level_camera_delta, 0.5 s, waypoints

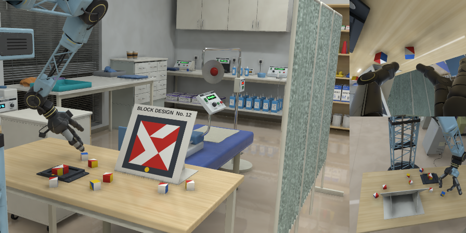R -406 482 1683, 58 78 24, -28 -8 96, 44, tips 0 -35 176, 30 125 157, 0 32 178, -30 124 157. Camera 559, 1 20 98, 100 -3 0

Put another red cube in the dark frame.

R502508510498489490501t500500500i500500500m500500500r500499501
